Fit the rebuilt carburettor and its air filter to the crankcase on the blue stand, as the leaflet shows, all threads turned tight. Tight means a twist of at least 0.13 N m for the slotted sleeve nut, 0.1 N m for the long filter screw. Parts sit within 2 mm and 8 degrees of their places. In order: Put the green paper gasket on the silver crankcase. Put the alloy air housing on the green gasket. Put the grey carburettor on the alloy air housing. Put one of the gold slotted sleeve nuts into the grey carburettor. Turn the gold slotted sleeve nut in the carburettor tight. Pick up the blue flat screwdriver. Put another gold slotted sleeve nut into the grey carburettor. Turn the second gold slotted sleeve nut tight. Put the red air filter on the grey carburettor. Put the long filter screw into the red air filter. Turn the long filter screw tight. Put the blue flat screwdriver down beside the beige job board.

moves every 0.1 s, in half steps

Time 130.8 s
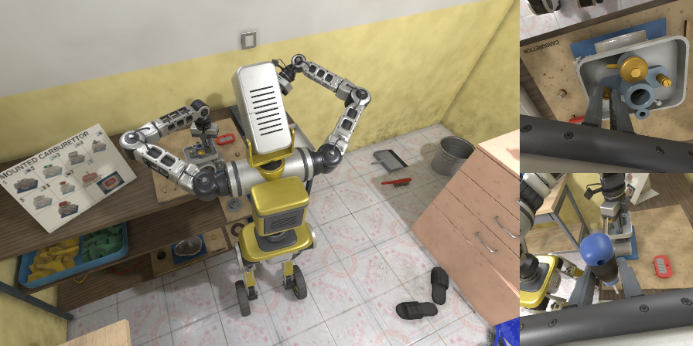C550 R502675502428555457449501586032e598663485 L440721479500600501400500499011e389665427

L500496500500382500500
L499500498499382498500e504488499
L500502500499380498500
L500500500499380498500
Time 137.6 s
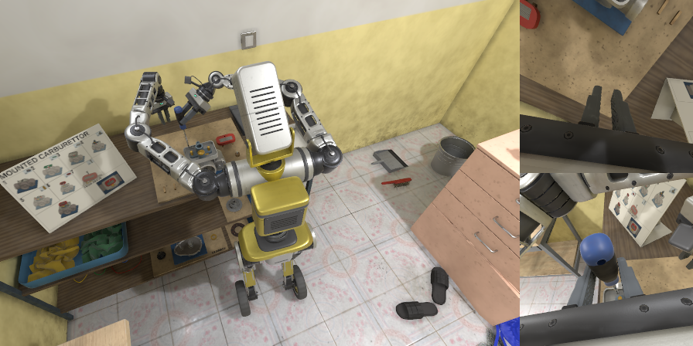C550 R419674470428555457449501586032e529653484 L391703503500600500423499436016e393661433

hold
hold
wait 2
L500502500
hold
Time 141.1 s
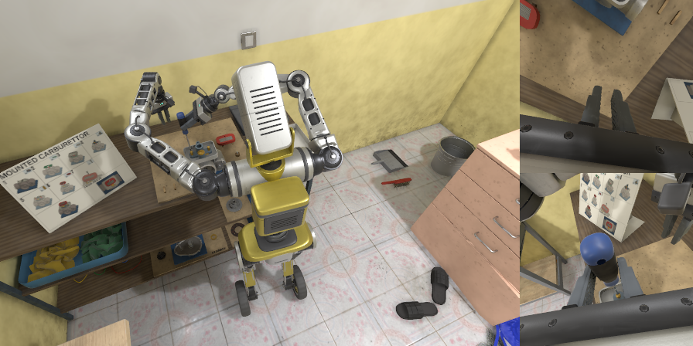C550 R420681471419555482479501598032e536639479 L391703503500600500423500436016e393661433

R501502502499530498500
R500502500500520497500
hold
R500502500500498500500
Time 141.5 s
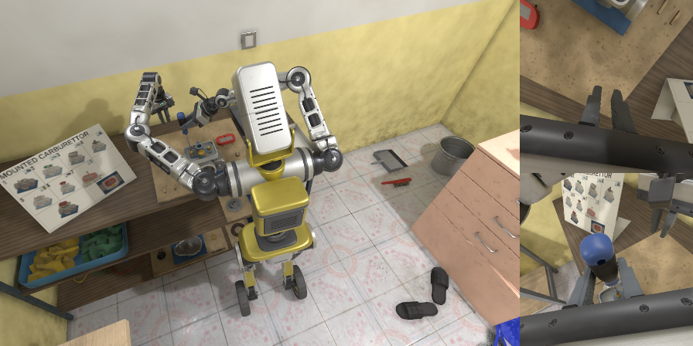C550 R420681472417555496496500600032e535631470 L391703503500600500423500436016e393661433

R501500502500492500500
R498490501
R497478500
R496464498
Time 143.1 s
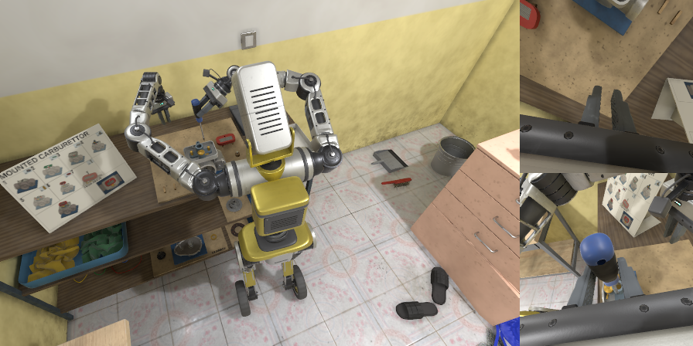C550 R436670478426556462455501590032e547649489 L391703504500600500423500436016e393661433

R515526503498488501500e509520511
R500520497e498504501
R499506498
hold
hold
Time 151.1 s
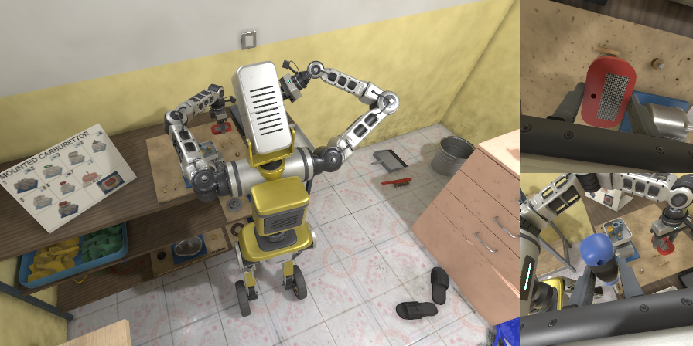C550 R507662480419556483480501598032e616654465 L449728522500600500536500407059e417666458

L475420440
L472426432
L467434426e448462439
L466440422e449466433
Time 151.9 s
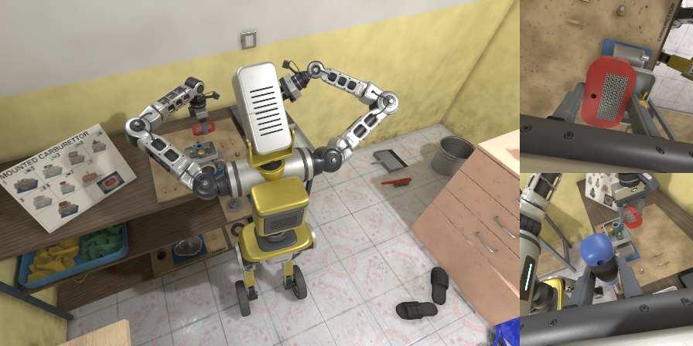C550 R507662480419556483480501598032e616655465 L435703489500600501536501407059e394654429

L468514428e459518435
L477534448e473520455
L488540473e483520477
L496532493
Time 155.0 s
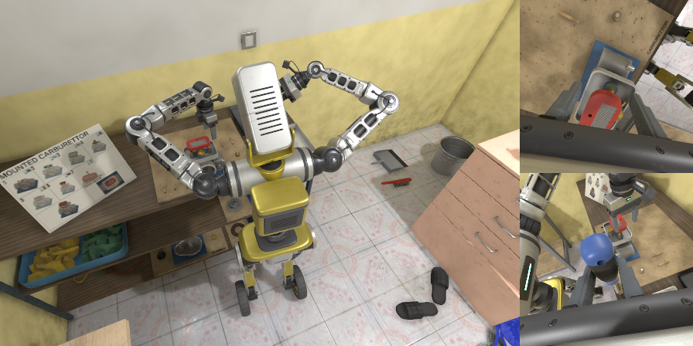C550 R507662480419556483480501598032e616654465 L446706488499600500556500417070e396652432

L582556554500458500500e560498575
L577568551502456499500e561504569
L571578547502456499500
L563586541502458499500
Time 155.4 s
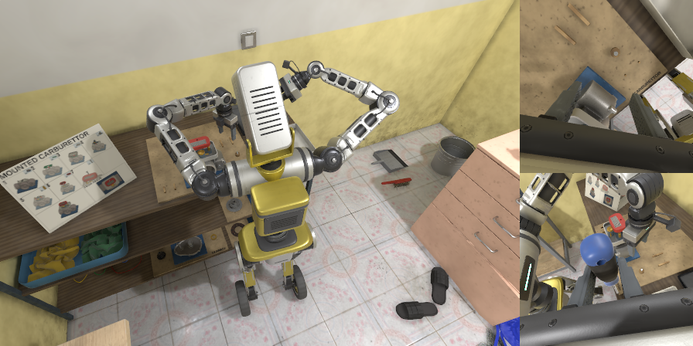C550 R507662480419556483480501598032e616654465 L462721498499600500580500440070e410654447

L551592533502462499500
L535594523502468499500e535538538
L519582513500478500500e523536528
L508558506500488500500e511528517
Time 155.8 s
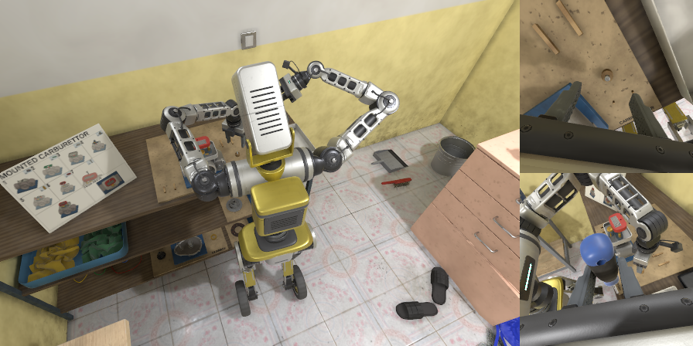C550 R507662480419556483480501598032e616655465 L469740503499600499591500458070e418662457

L503534503502494499500e504516507
L500514500e498506501
Le499498498
hold
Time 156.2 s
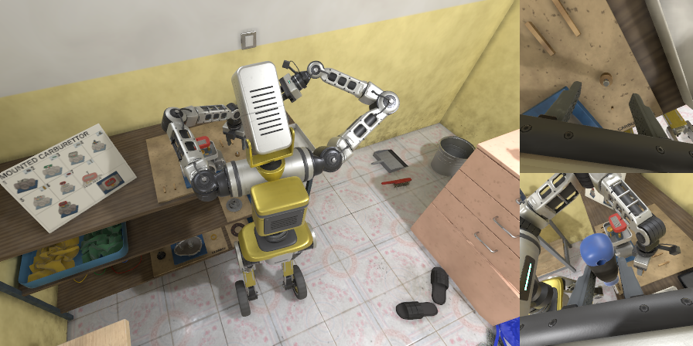C550 R507662480419556483480501598032e616654465 L469743503500600500591500460070e419664458

hold
L498512501500500500460
L498526501500500500460
L499534498499500498471
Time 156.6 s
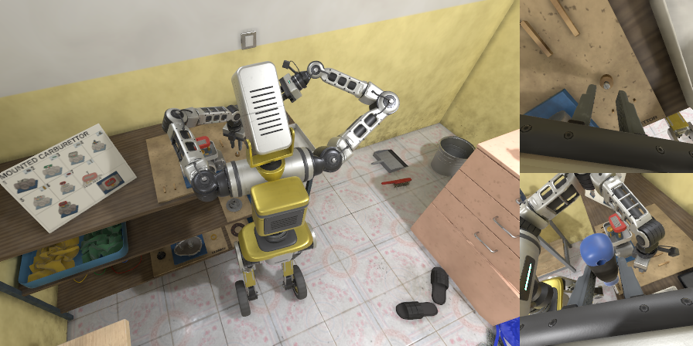C550 R507662480419556483480501598032e616655465 L469746503500600500591500460021e419665458

L500536500
L500532500
L500524500
L500512500
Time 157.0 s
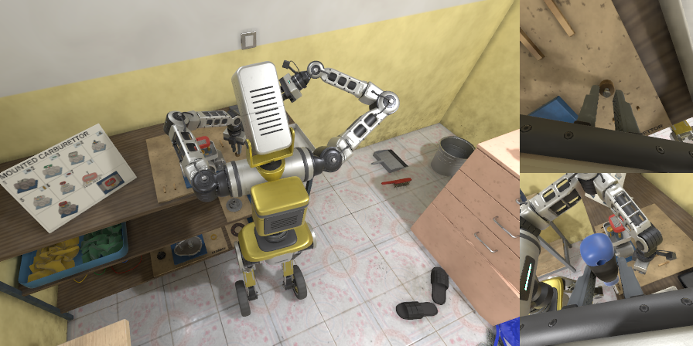C550 R507662480419556483480501598032e616655465 L469752503500600500591499460021e419669459

L500504500
hold
hold
L500500500500500500478
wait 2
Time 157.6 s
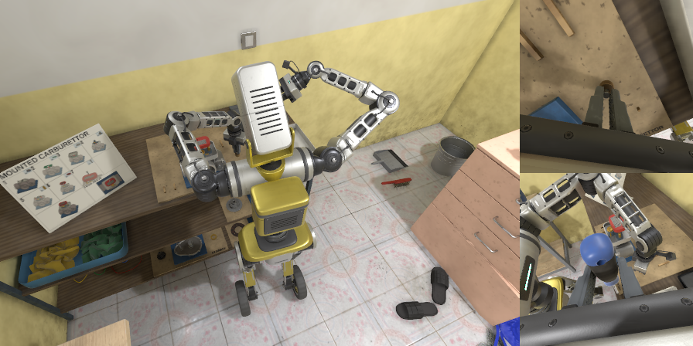C550 R507662480419556483480501598032e616655465 L469753503500600500591500460010e419670459

hold
L500490500
L500476500
L499454498
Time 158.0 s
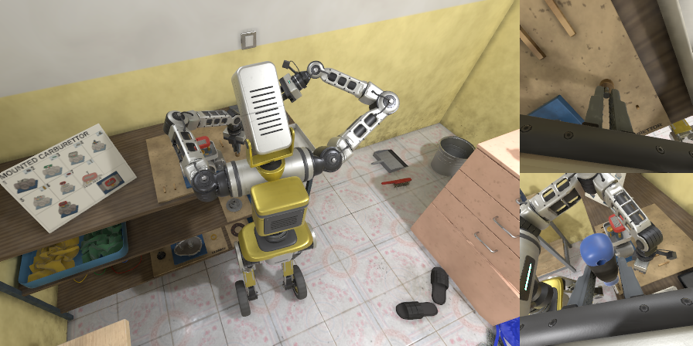C550 R507662480419556483480501598032e616655465 L469750503500600500591499460010e419668459

L495432497e494460487
L488410495498498501500e489448478
L478398490498496501500e480450470
L467396483500496500500e471454462
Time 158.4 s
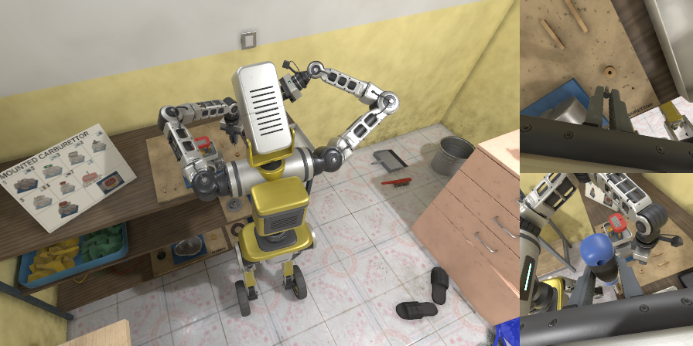C550 R507662480419556483480501598032e616655465 L467735502500600500592500460010e416659454

L458400478500496500500e466454453
L448404473500494500500e462460448
L440410469498494501500e461466444
L433418464498496501500e458472441
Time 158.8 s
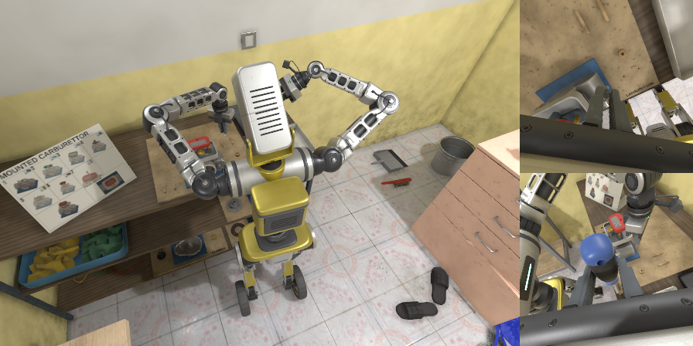C550 R507662480419556483480501598032e616655465 L456711496500600500593500464010e407650443

L425426461500496500500e456480435
L418438459500494500500
L412452454498494501500
L417478457
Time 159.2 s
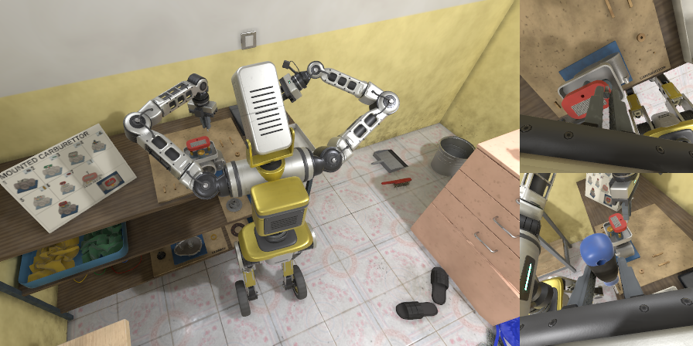C550 R507662480419556483480501598032e616655465 L438697487500600500595500468010e397648428

L433512464498498501500
L458534478
L482538491500498500500e487514485
L496528498
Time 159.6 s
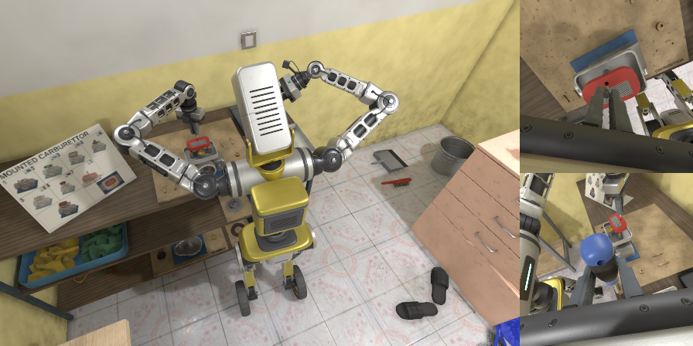C550 R507662480419556483480501598032e616655465 L428702481500600500595500469010e390652420

L500512500
hold
hold
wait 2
L502504499
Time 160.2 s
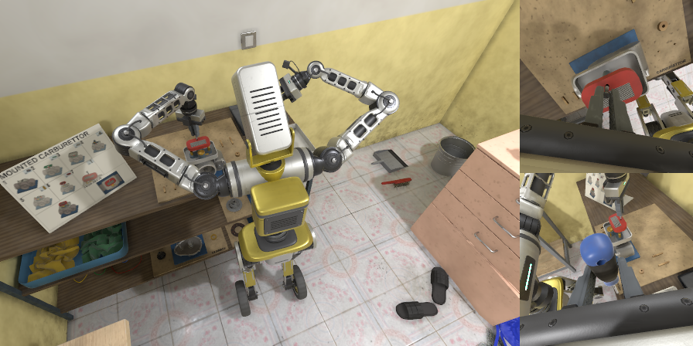C550 R507662480419556483480501598032e616655465 L428703481500600500595500469010e390653420

L502510499
L500514500
hold
L500502500
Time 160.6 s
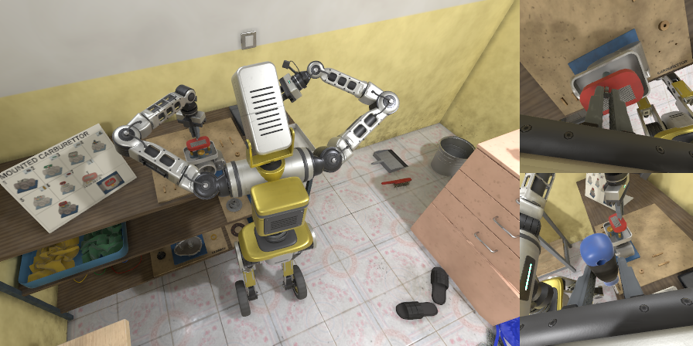C550 R507662480419556483480501598032e616655465 L428705481500600500595500469010e390654420

hold
hold
L500506500
L500514500
L499516498
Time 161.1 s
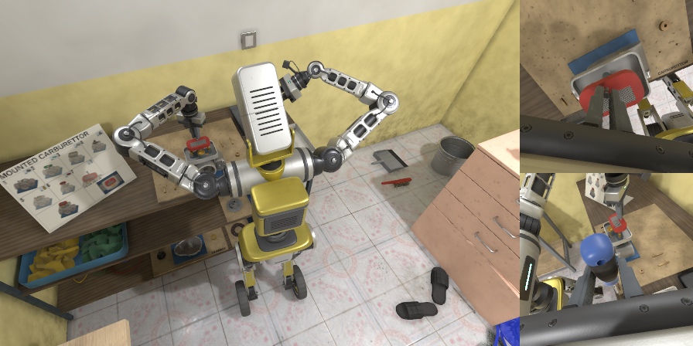C550 R507662480419556483480501598032e616655465 L428706481500600500595500469010e390654420

L500516500
L500512500
L500508500
hold
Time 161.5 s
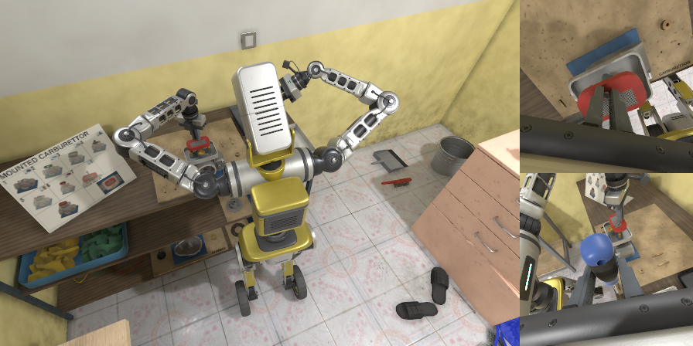C550 R507662480419556483480501598032e616655465 L428709481500600500595500469010e389655420

hold
hold
L498504501500544500500
L498504501500590500500e498508504
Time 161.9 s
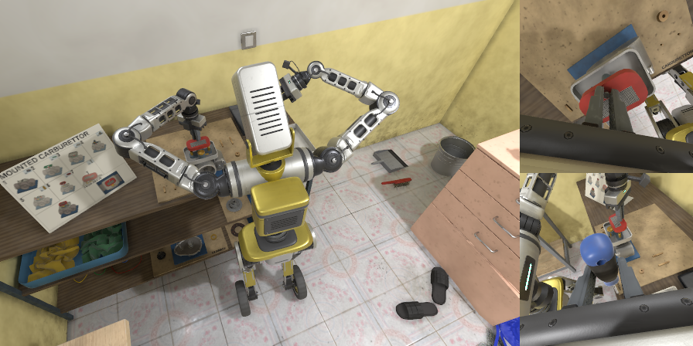C550 R507662480419556483480501598032e616655465 L428709481500600500586500449010e389656421

L498504501500606500500
L498502501500608500500
L498502501500608500500e498510504
L500502503500608500500
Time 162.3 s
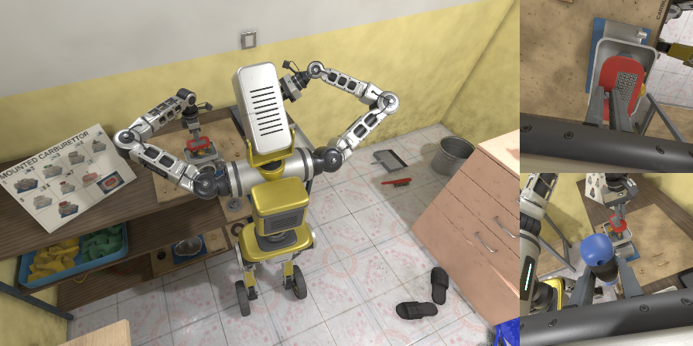C550 R507662480419556483480501598032e616655465 L428709481500600499523499403010e388658421

L500502503500608500500
L500502503500608500500e497508503
L500502503502608499500
L500502503502608499500
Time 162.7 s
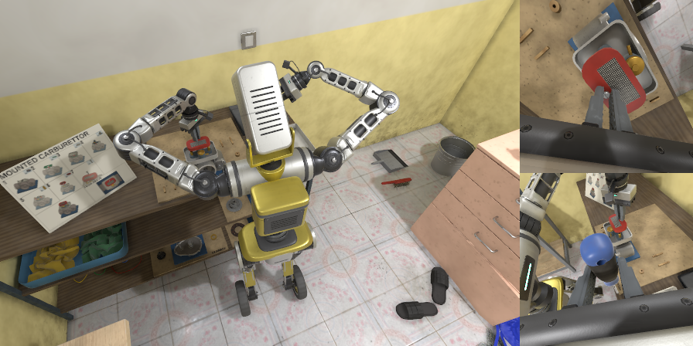C550 R507662480419556483480501598032e616654465 L428709481500600499446500416010e388660422

L500502503502608499500e500508503
L500502503502608499500
L500502503500608500500
L501502504500608500500e498508504
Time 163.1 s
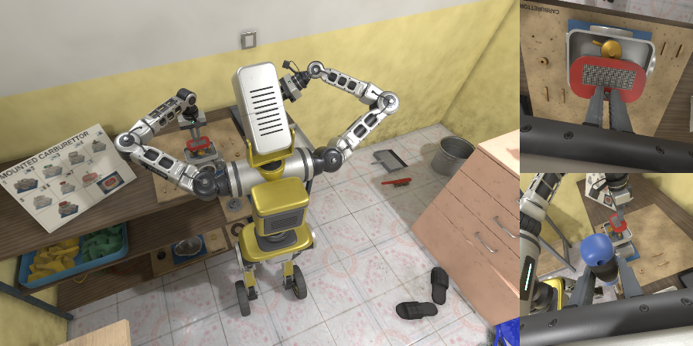C550 R507662480419556483480501598032e616655465 L428709481500600499402499481010e387663423

L503502503502608499500
L503502503502600499500
L501502502502564499500
hold
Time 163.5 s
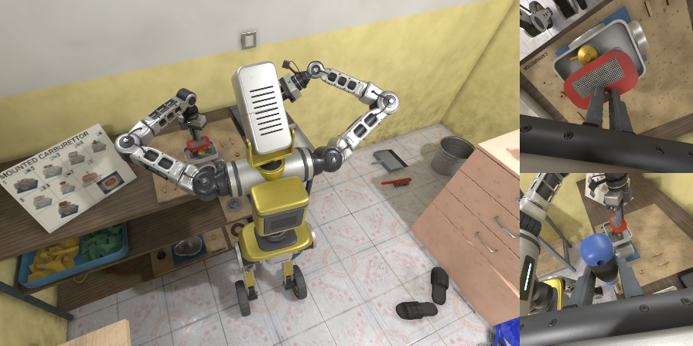C550 R507662480419556483480501598032e616654465 L428709481500600500408500538010e387664423

hold
hold
L503502503500450500510e503490500
L503502503500400500506
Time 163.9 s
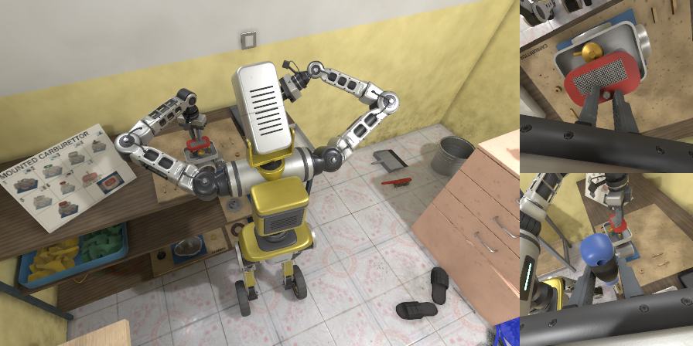C550 R507662480419556483480501598032e616654465 L428709481499600500401500514020e387664423

L500502500500382500500e502488496
L499500498500382500500
L500500500500382500500
L500500500500382500500e502490496
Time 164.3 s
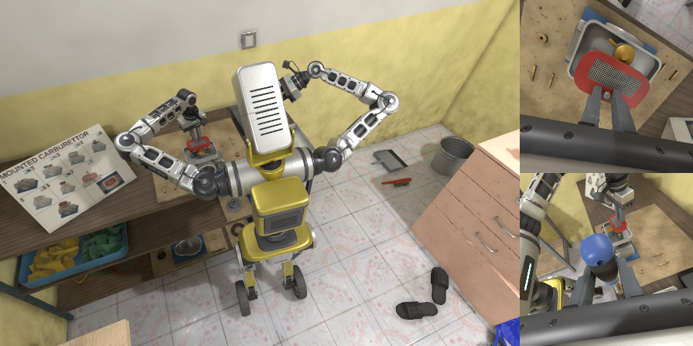C550 R507662480419556483480501598032e616654465 L428710481500600499426500432016e387662422

L500500500500382500500
L500500500500380500500e503484495
L500500500500380500500
L500500500500382500500
